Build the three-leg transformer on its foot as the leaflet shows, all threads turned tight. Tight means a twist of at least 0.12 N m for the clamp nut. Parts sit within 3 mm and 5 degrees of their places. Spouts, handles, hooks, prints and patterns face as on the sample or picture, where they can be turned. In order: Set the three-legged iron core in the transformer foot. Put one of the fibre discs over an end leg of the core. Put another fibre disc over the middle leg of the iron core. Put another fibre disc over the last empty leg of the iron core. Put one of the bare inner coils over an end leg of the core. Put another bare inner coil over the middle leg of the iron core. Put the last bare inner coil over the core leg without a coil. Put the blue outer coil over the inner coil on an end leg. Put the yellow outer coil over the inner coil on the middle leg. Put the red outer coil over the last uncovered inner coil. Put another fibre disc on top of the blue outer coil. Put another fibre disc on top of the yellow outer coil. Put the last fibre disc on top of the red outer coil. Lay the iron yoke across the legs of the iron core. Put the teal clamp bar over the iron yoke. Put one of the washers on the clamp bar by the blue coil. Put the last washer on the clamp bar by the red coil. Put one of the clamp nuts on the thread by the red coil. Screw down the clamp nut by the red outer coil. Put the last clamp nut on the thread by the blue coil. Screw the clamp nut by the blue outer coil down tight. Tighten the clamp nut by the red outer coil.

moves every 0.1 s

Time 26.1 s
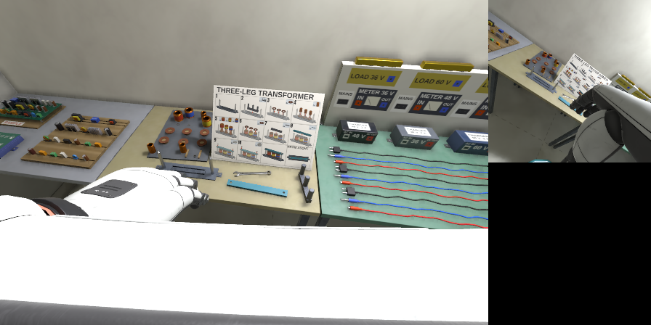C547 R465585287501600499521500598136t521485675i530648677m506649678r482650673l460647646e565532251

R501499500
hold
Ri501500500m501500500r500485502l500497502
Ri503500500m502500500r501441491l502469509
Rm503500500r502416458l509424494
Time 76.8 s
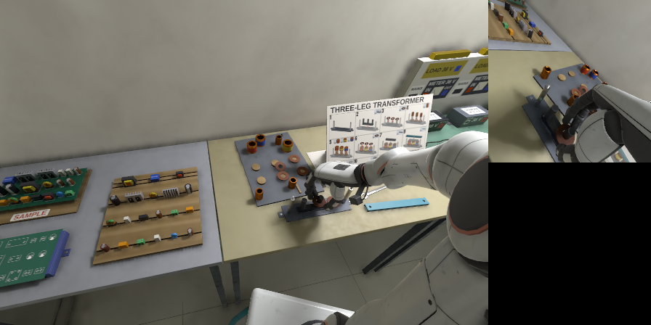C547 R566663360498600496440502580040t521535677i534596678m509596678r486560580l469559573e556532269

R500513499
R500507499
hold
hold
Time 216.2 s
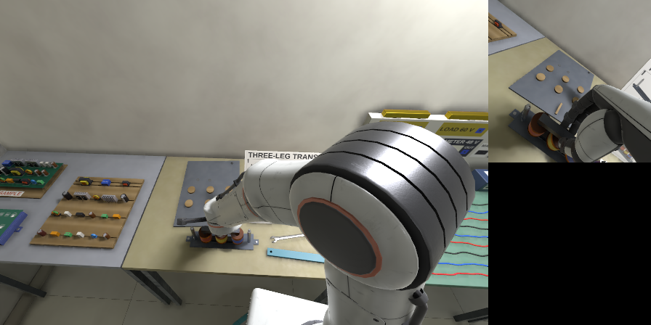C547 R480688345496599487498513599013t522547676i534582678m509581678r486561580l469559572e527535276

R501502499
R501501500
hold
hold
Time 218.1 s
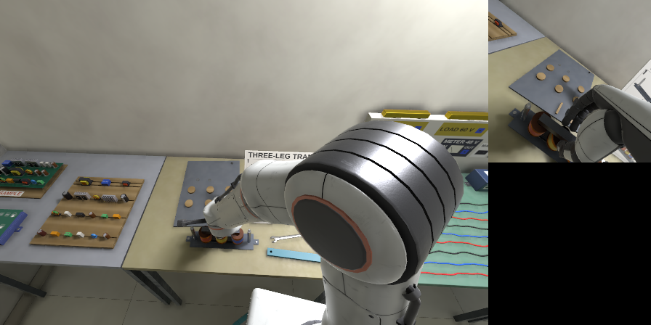C547 R480689345497599488498512599030t522541677i534592678m509592678r486557591l470556582e526536276

Rr500500503l500500503
R501497500
R501491500
R501485499
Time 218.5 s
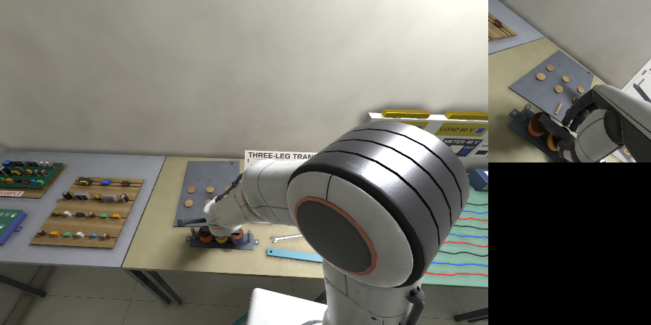C547 R480687345496599488498512599030t522541677i534592678m509592678r486557594l469556585e527535275

R501479499
R501479499
R500481499
R500488499
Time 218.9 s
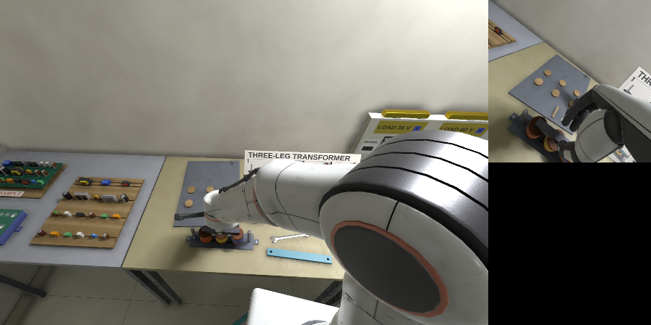C547 R480679345496599488498512599030t522541677i534592678m509592678r486557594l469556585e532533269

R500494500
R501499500
hold
hold
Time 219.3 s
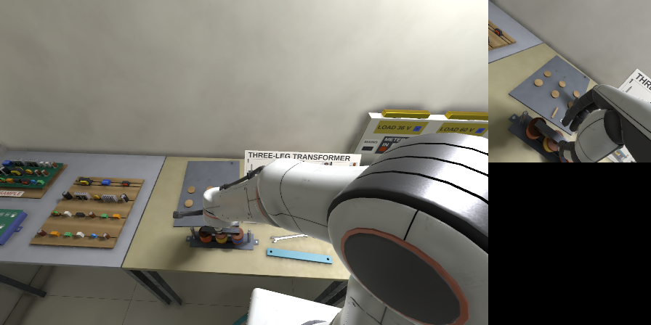C547 R480678345497599488498512599030t522541677i534592678m509592678r486557594l469556585e532532269

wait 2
Rt499494501i499508502m500495497
Rt499477503i497527504m498478480
Rt500461502i497544502m499470455
Rt501452498i493544497m500477438
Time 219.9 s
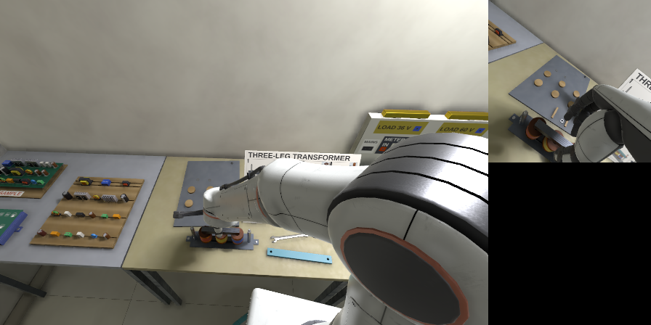C547 R480678345497599488498512599053t521520680i531619682m507570656r486557594l469556585e532532269

Rt500465495i492529494m502491455
Rt500481496i492513496
Rm501500493
Rm500501494
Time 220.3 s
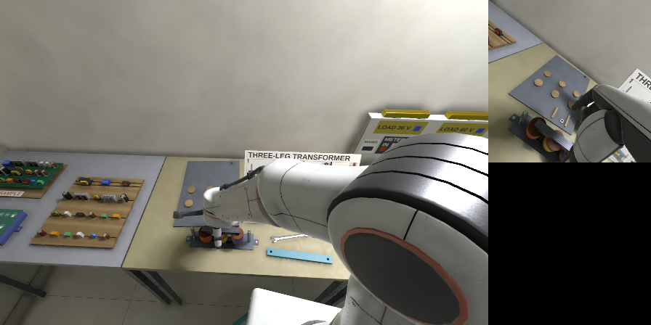C547 R480678345497599488498512599098t521485675i522648676m509561610r486557594l469556585e532532269

hold
hold
B498504499
B496511497
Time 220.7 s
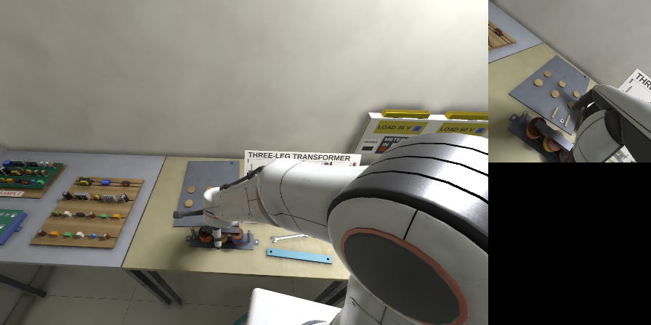C547 R480678345496599488498512599099t521485675i522648676m509562605r486557594l469556585e532532269

B493520494
B490528492
B487536490
B485542488
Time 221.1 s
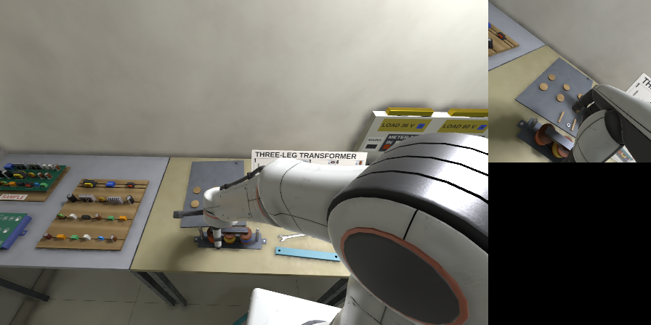C547 R480678345496599488498512599099t521485675i522648676m509562605r486557594l469556585e532532269

B483548486
B481553484
B479557483
B478561482
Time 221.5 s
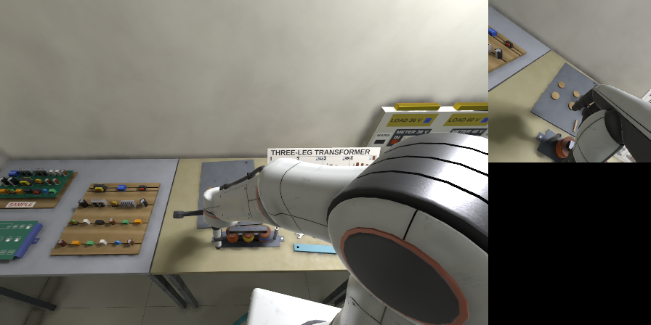C547 R480678345496599488498512599099t521485675i522648676m509562605r486557594l469556585e532532269

B478564482
B477566481
B477566480
B476566480
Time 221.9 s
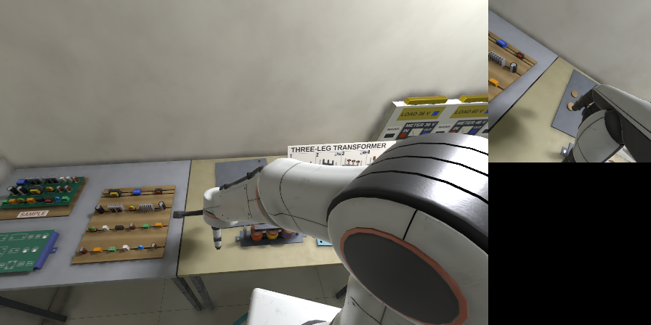C547 R480678345496599488498512599099t521485675i522648676m509562605r486557594l469556585e532532269

B477564482
B478563482
B480559483
B481555484
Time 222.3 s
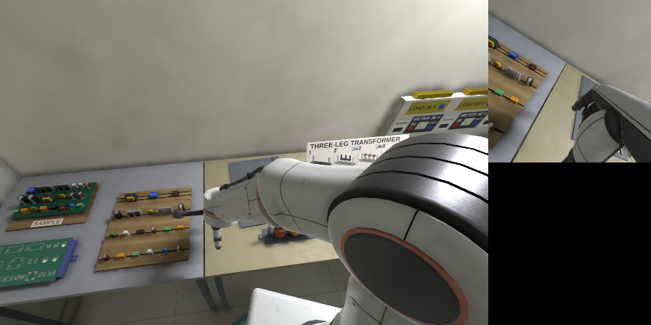C547 R480678345497599488498512599099t521485675i522648676m509562605r486557594l469556585e533532269

B482550485
B484544487
B487536489
B489529491
